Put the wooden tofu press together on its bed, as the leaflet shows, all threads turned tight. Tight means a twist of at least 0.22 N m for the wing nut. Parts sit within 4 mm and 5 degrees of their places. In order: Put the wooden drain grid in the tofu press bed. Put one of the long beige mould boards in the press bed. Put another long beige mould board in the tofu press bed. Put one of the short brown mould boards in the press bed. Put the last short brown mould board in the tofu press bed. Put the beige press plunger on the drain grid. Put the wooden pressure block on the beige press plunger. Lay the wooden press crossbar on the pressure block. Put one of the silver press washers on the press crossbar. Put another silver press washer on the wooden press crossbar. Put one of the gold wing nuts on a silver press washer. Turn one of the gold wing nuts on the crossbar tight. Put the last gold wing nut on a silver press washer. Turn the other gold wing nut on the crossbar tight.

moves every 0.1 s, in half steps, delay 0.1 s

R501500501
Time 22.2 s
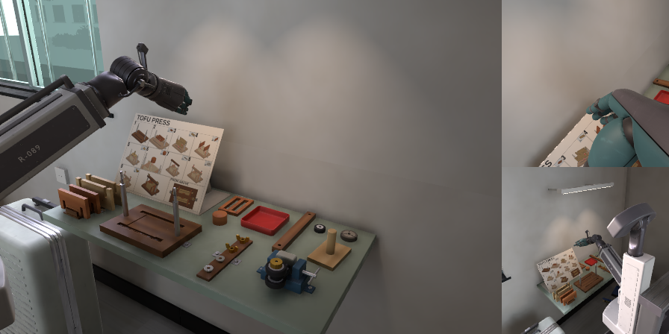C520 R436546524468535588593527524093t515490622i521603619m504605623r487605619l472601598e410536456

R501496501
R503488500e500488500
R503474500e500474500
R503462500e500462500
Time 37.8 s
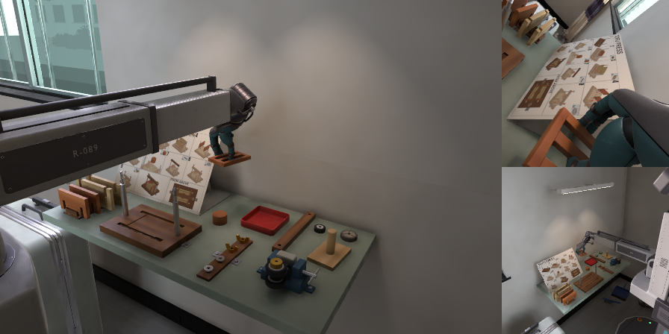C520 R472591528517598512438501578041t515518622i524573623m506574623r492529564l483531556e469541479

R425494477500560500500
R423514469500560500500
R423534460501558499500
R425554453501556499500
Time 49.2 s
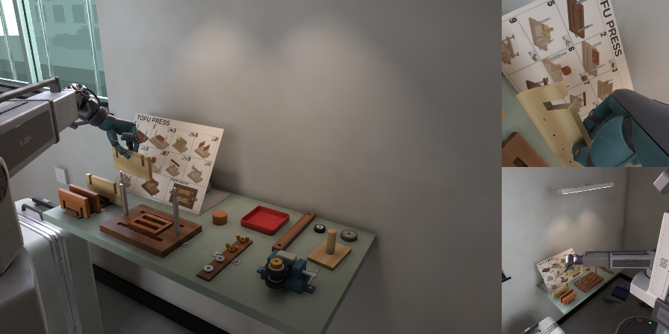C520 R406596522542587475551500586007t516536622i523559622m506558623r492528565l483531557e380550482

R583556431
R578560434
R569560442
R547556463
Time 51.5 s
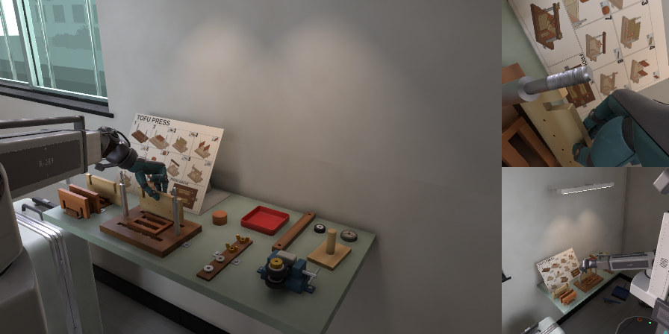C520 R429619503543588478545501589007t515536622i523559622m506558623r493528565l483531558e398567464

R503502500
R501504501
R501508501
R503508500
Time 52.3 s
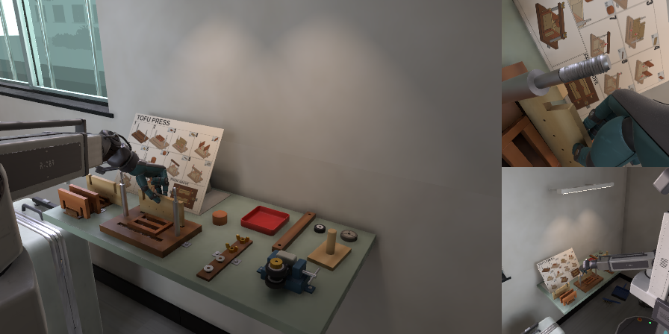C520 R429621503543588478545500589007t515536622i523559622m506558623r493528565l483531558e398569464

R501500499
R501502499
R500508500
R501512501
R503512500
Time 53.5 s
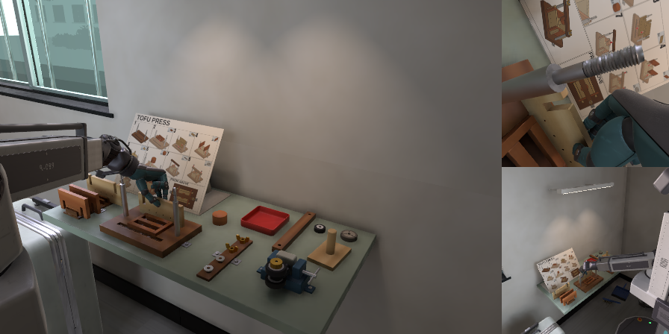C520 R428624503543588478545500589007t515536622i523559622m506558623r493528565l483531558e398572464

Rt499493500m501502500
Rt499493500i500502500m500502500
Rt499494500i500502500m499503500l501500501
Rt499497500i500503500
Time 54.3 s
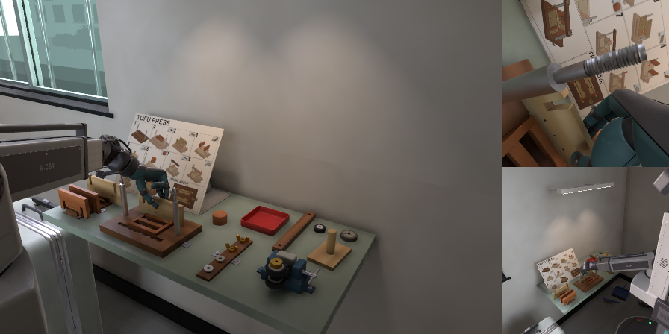C520 R428624503543588478545500589025t512525622i522567623m506564623r493528564l482530560e398572464

Ri500502500m499503500
Ri500502500m499503500
R503496500t503503500i503499499m501502500r499502510l500502510
R503472500
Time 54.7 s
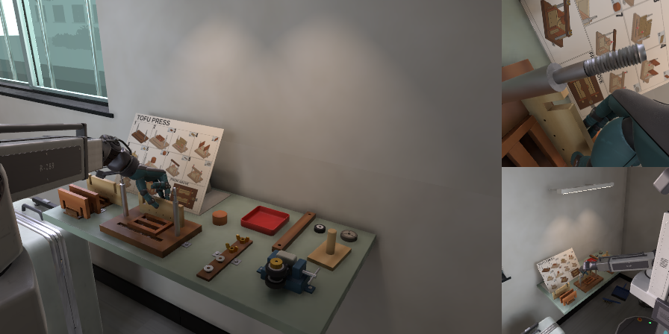C520 R429623503543588478545500589025t513527622i523568623m505567623r492529569l482531564e398572464

R501442501m502500500
R494414506r499501503
R483398511499500499500r499501503l501501502
R461404526497502494500
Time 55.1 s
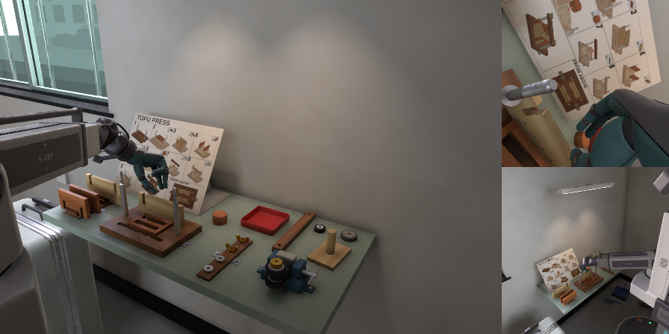C520 R426606504543587478545500589023t515528622i524567622m507567623r491531576l481532570e396558464

R440420541496502493500
R423444555496502493500r500500501
R412468562495502491500
R405488566495504491500
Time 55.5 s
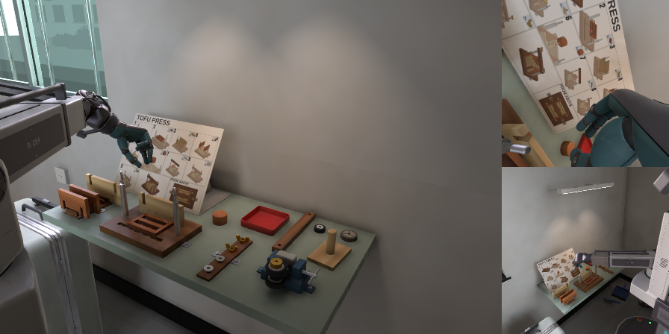C520 R410593515548584474547501588023t515528622i524567622m507567623r491531578l481532570e380548477

R404504565495504491500
R407520562495502491500
R411534560496502493500
R414546561496502493500
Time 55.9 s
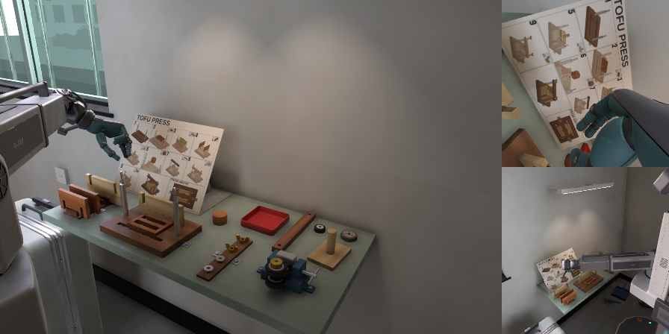C520 R387598531553579469549501587023t515528622i524567622m507567623r491531578l481532570e359553495

R417554558496502493500
R421560554497502494500
R431562547497502494500
R457556530
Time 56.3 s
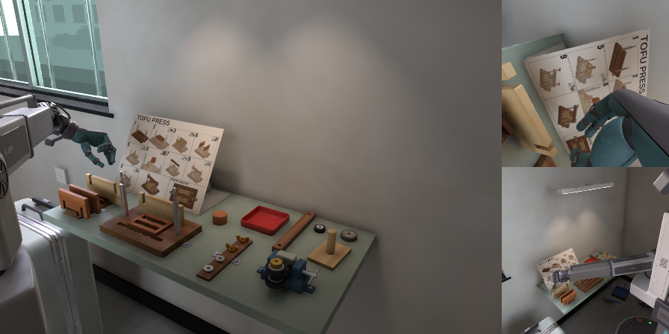C520 R371610541557575466551500586023t515528622i524567622m507567623r491531578l481532570e341566509

R481548512
R497526503
R503508500
R503500500500500500500
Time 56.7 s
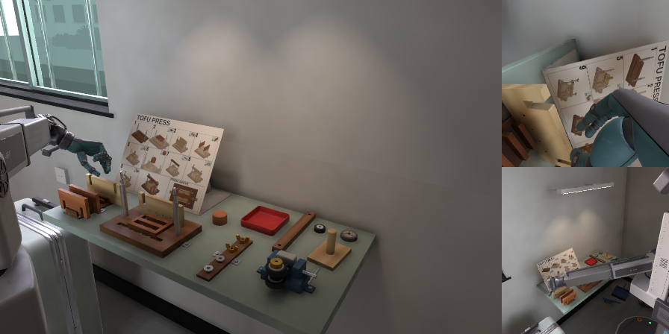C520 R369616543557575466551500586023t515528622i524567622m507567623r491531578l481532570e338572511

hold
R503502500
R503512500
R503522500
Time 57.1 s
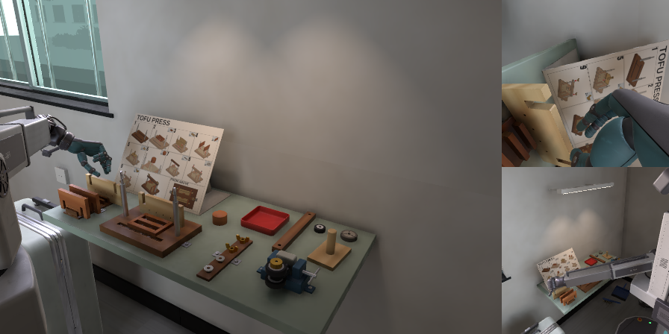C520 R369617543557575466551500586023t515528622i524567622m507567623r491531578l481532570e338573511

R503528500
R503530500
R503528500
R501526499
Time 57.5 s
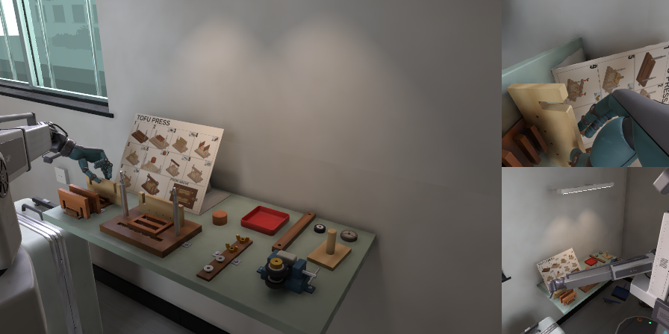C520 R369624542557575466551500586023t515528622i524567622m507567623r491531578l481532570e338579511

R500514500
R501504501
hold
hold
Ri500502500m500499500
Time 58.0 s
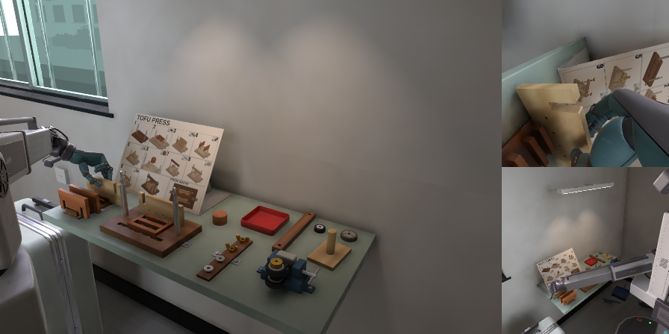C520 R369626542557575466551500586023t515528622i524567622m507567623r491531578l481532570e338581511

Rt500504500i500498500m500495500
hold
Ri500498500m500495500
Rt500503500i500498500m500495500
Rt500503500m500495500
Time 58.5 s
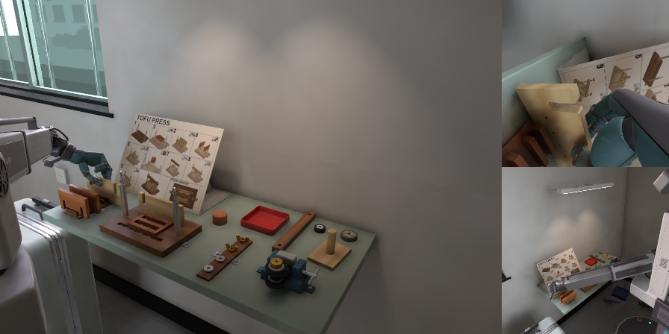C520 R369626542557575466551500586015t515532622i524565622m507561623r491531578l481532570e338580511

Rt500503500i500498500m500495500
Rt500503500i500498500m500495500
Rt500499500i500498500m499500500
Ri500498500m500501499
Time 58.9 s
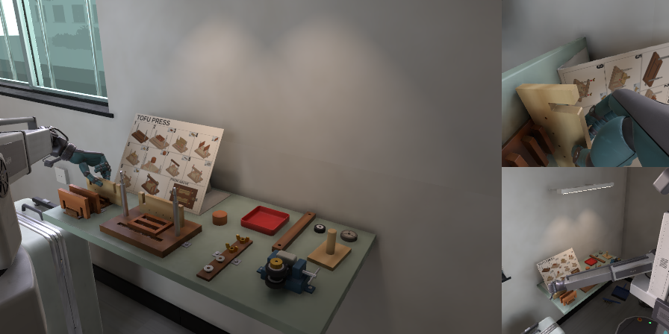C520 R369626542557575466551500586012t515533622i524563623m507558624r491531578l481532570e338580511

Ri500498500
Ri500498500
Ri500498500
Ri500497499
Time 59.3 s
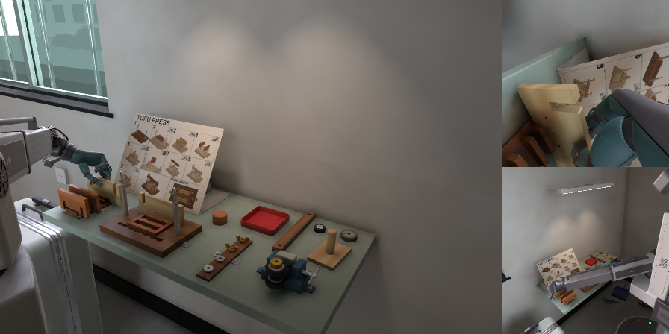C520 R369626542557575466551500586012t515532622i524560622m507559623r491531578l481532570e338580511

Ri500495499
hold
Ri500503500
Rt500506499i499504501m499499500r500500499l501500500
Rt501510497i499501500m499496498r500499496l501499497
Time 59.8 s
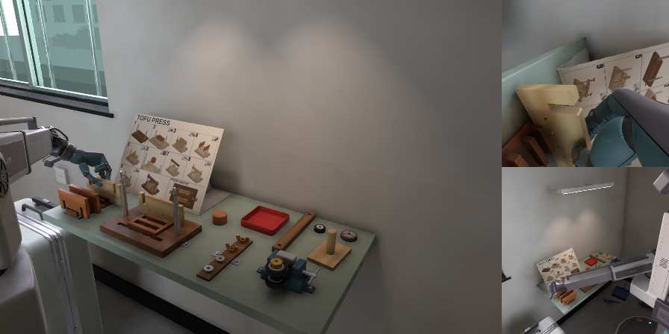C520 R369626542557575466551500586011t515532622i524559622m507559622r491531578l481532570e338580511

Rt501514496i499496499m499493498l502499496
Rm500492497r500499496
Rr500499496l502500496
Rr500499496l502500496
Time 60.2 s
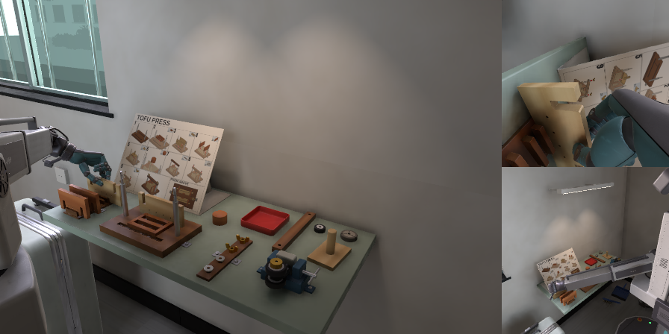C520 R369626542557575466551500586007t515536621i524559622m507558623r492530572l483531564e338580511

Rr500499496
Rr500499496l501500496
R503494500
R503470500r500499496l500499496
R503440500m499492497r500499496l500500497
R503410500
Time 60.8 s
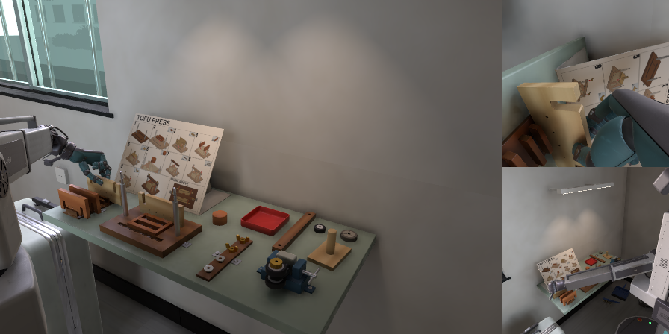C520 R369621543557575466551500586007t516536622i524559622m507558623r492529568l483531559e338575511

R506392494r500500496l501500498
R514386483
R526390472
R539402457
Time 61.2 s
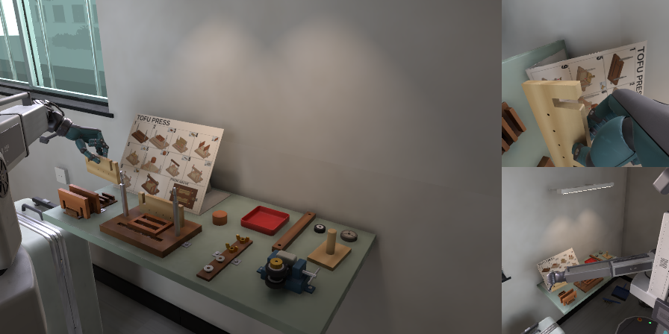C520 R370598540557575466551500586007t516536622i524559622m506558623r492528565l483531557e341553507

R551416440
R561430428
R567444422
R571458418
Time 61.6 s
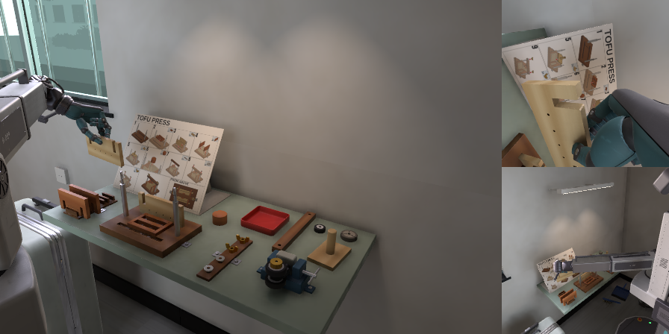C520 R382581526557575466551500586007t516536622i524559622m506558623r492528565l483531556e352540491

R572470414
R575484411
R577496410t499510496r500501498
R575510411
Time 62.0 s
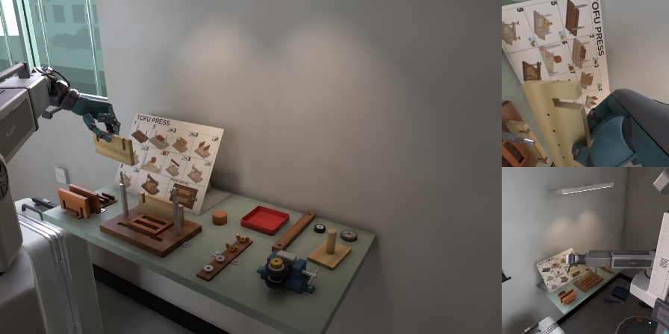C520 R397575507557575467551500586007t516536622i524560622m506558623r492528565l483531556e366537471

R572526414
R565548423
R556570435
R539592454
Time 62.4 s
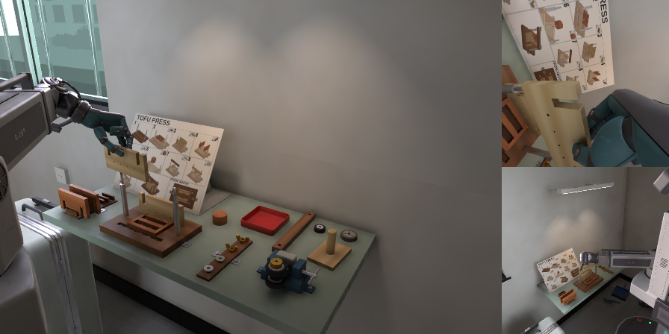C520 R412583488557575466551500586007t516536621i524559622m506558623r492529564l483531556e378545454

R523606475
R511610492
R504606499
R501584501
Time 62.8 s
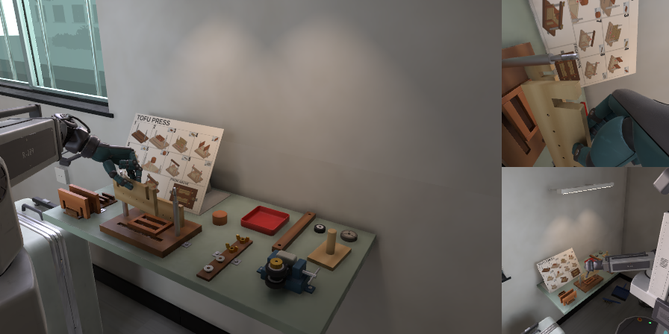C520 R416607483557574466551500586007t516536621i524559622m506558623r492529564l483531556e381565451

R500556500
R501528499
R503508500
hold
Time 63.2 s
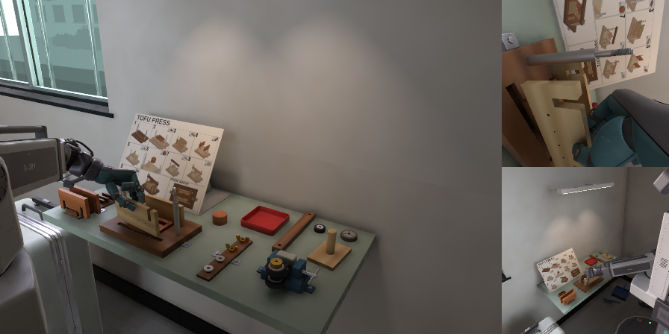C520 R416618483557574466551500586007t516536621i524559622m506558623r492529564l483531556e380571451

hold
Rl501500503
hold
hold
Rl501500503
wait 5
R503502500499496501500
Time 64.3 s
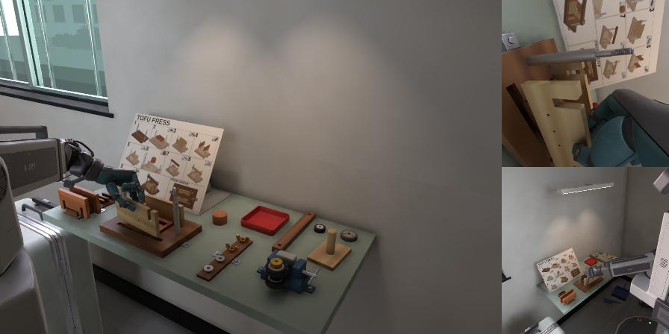C520 R416617483557575466551500586007t516536621i524559622m506558623r492529565l483530558e381571451

R503504500497490500500
R504506499497488500500
R504506499499490501500
R503502500499494501500
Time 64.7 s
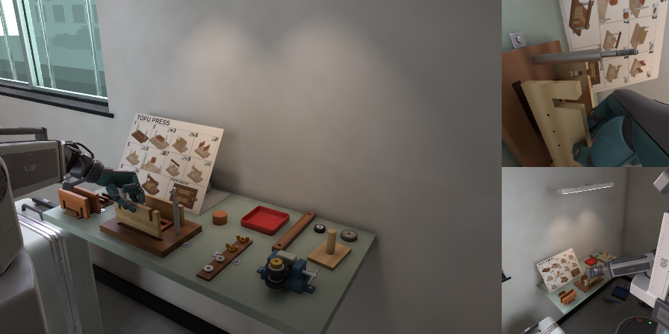C520 R416619483559574469544502590007t516536621i524559622m506558623r492529565l483530558e382572449

R503500500
R501504501
R504508501
R503508500
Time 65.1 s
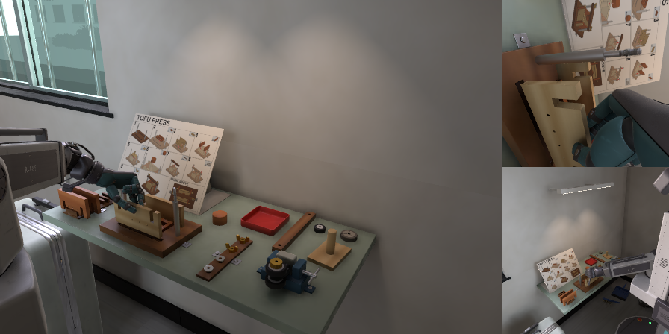C520 R417620483560574469543502590007t516536621i524559622m506558623r492529565l483530558e382572449

R503508500
hold
hold
hold
R501502501
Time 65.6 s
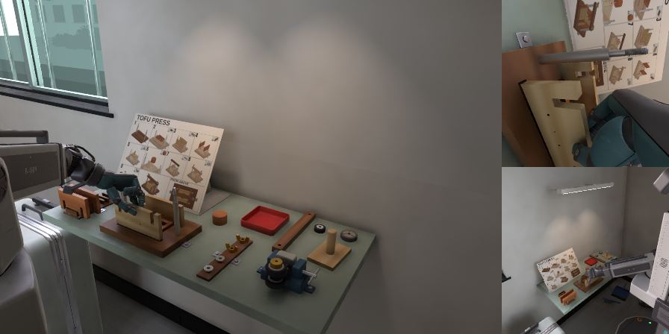C520 R417621483560574469543502590007t516536621i524559622m506558623r492529565l483530558e382573449

R503502503
hold
hold
R501506501
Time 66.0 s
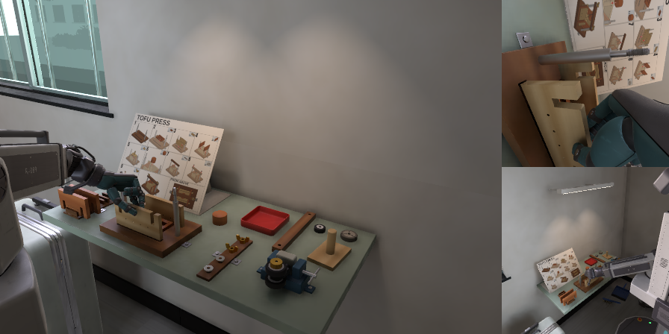C520 R417621484560574469543502590007t516536621i524559622m506558623r492529565l483530558e382573449

R501512501
R503514500
R503512500
hold
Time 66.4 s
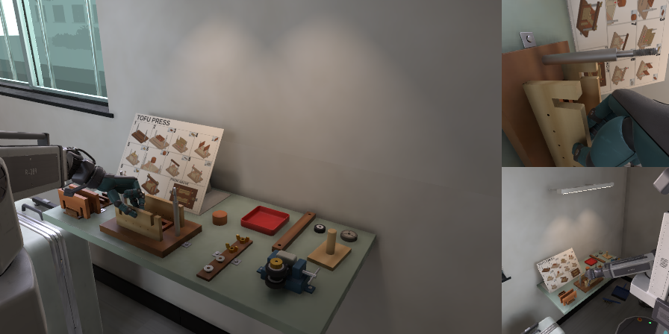C520 R417624484560574469543502590007t516536621i524559622m506558623r492529565l483530558e382576449

hold
hold
Rt498494500i500502500m501502500l499500503
Ri499502500
Rt498494500
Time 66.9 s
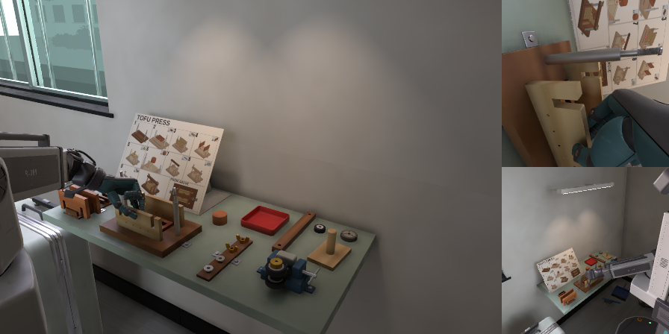C520 R417624484560574469543502590012t514532621i523561622m507559623r492529565l482530559e382576449

R503502500t498493500i500502500m500502500
Rt498494500i500502500m499503500l501500501
Rt499496500i499503500
Rt499499500i499505501m499503500
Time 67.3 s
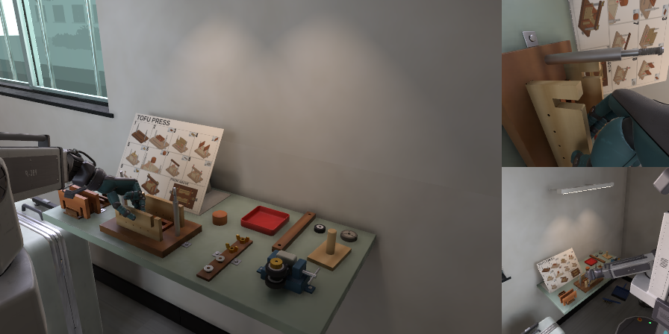C520 R417624484560574469543502590022t512526621i523563622m506562623r492529564l482530560e382576449

Rm499503500l501500501
Ri499503500
Ri499501500m499503500
Rm499503500l501500501
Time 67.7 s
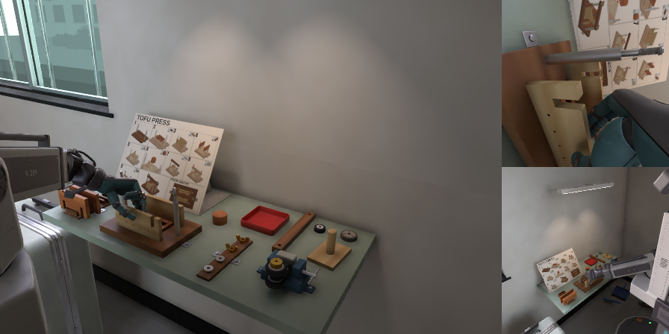C520 R417624484560574469543502590025t512526621i521567623m505565623r492529564l482530560e382576449

Rm499503500
R503494500
R503468500l501500501
R503438500
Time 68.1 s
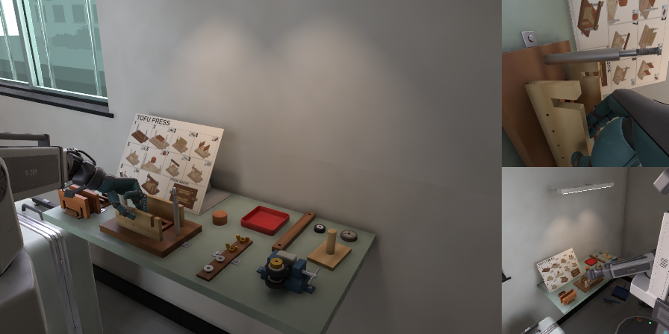C520 R417621484560574469543502590027t512526621i521567623m504568623r492529564l482530561e382574449

R503408500
R503390503
R503384500l501500501
R503388500
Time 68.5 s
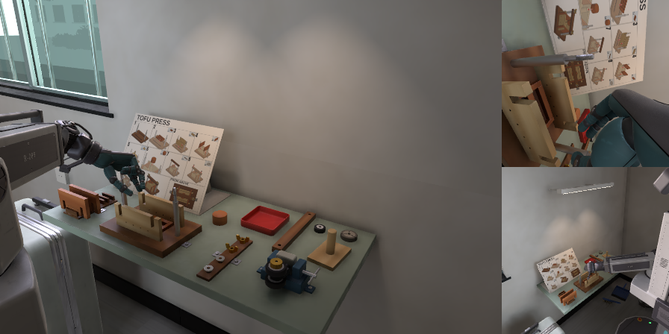C520 R417596484559575470543502590027t512526621i521567623m504568623r492529564l482530561e382555448

R503410500
R503438500
R504468501l501500501
R504490501
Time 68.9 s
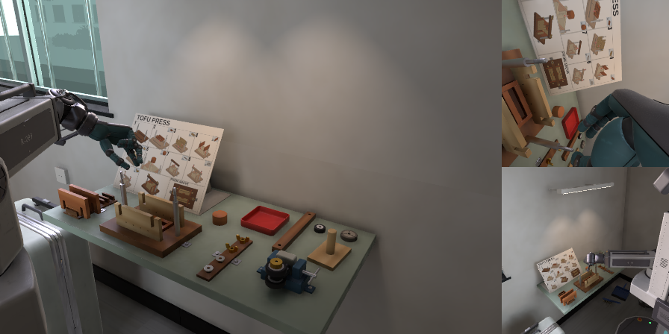C520 R417584484559575469543502590027t512526621i521567623m504568623r492529564l482530561e382544448

hold
R503500500
Rl501500501 B499500500
B491503500
B476507500
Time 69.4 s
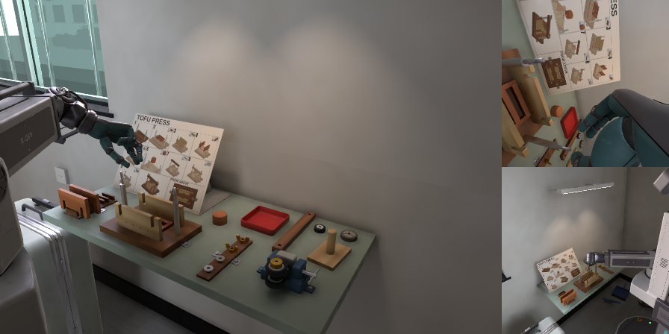C520 R417584483560574469543502590027t512526621i521567623m504568623r492529564l482529561e381544447

Rl501500502 B463511500
B458512499
B462511499
B474508500
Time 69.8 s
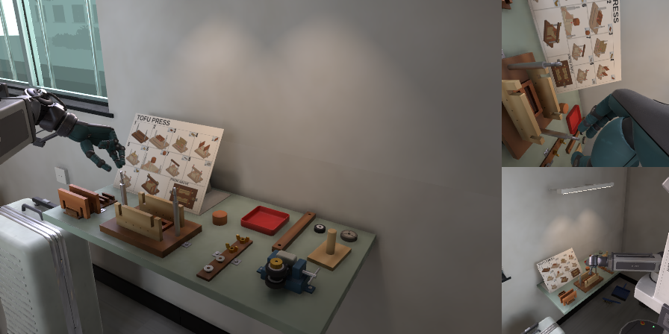C520 R401584472560574469544502590027t512526621i521567623m504568623r492529564l482529562e367544437

B489503500
hold
hold
Rl501500501
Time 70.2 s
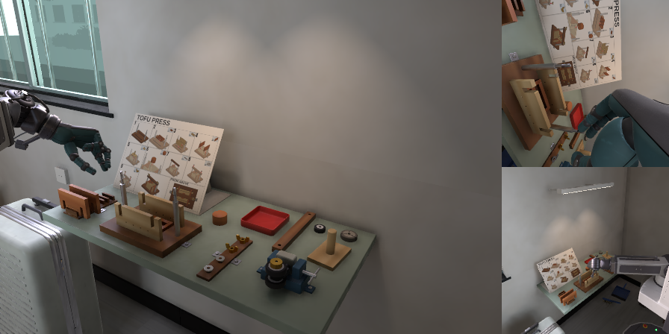C520 R400584471559574469544503590027t512526621i521567623m504568623r492529564l482529562e365544435

hold
hold
Rl501500501
hold
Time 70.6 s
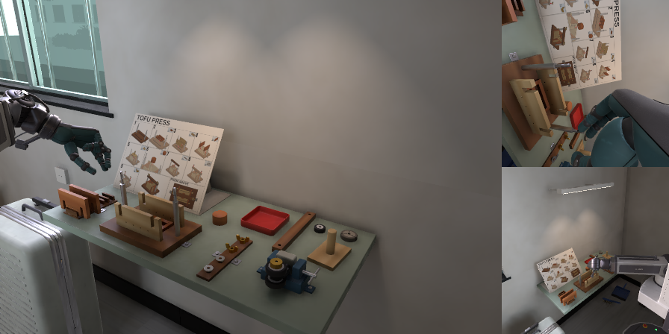C520 R400584470560574469544502590027t512526621i521567623m504568623r492529564l482529563e365544435

hold
R483510519501500501500t503502501i503499500m502498500r499502514l500504508
R462522542503502506500t503502500i502498500m502499500
R444534560504504507500t503507499i502496499m501497499r499501510l501503504
R434540569505504509500t501502500i501499500m500499500r499501504l501501502
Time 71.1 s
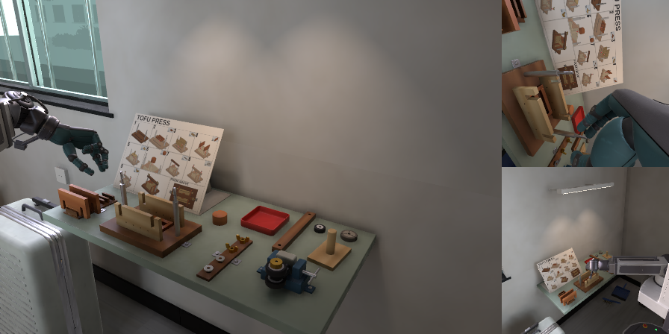C520 R394588476557576470545502589024t514527622i523566623m506567623r492531576l481532570e359547443

R428542575505504509500t501504499i500498499m500498499l501500500
R426544576505502509500t500499501i500502501m500501501l501500501
R426544576507502510500m500501500
R428544575505504511500
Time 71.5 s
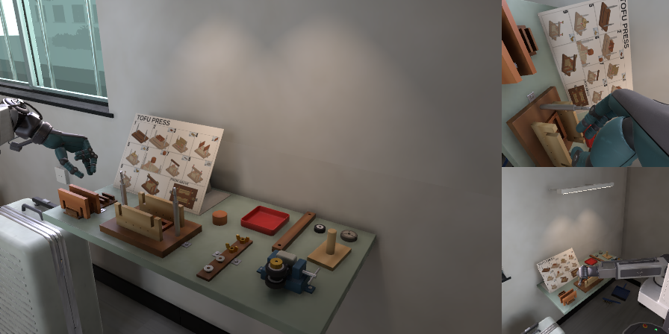C520 R377597493552580471547501588020t515530622i524565623m506566623r491531578l482532570e346554460

R426542576505504511500
R428542578507504510500i500501500
R431546572505502509500i500500499
R439550564505502509500
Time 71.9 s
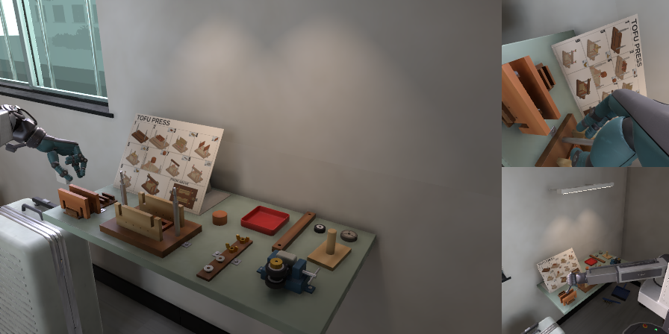C520 R358609512545585473550501587022t515529622i524567623m506566623r491531578l482532570e333561476

R461548543504502507500i500499500
R484546518
R499528504
hold
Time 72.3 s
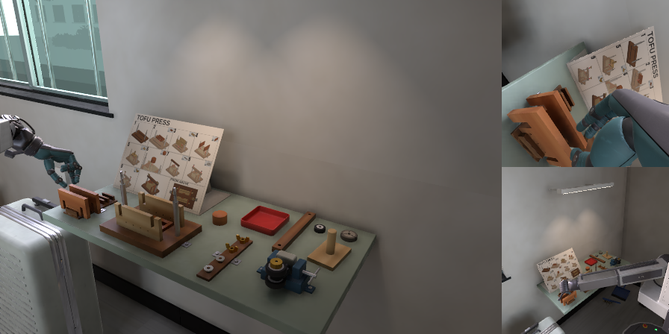C520 R352618518543587473551501586022t515529622i524566623m506566623r491531578l482532570e329568482

Ri500501500
Ri500500499
R503502500
R503512500
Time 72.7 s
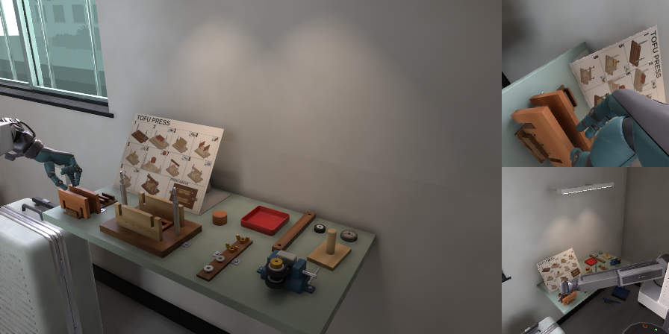C520 R352618518542587474551501586022t515529622i524566623m506566623r491531578l482532570e329568482

R501524499
R501528499i500500501
R500528500503500500500
R503528500
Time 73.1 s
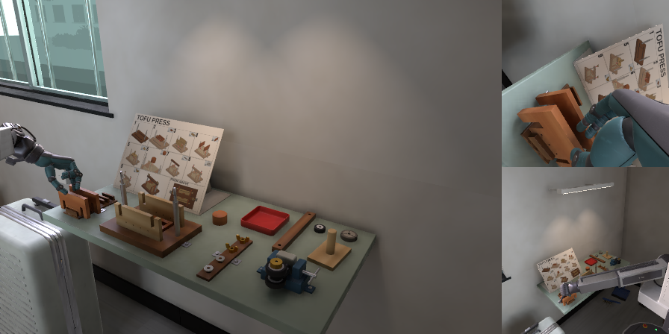C520 R352623518542587474551501586022t515529622i524566623m506566623r491531578l482532570e329573482

R503526500
R503516500i500501500
Ri500500499
hold
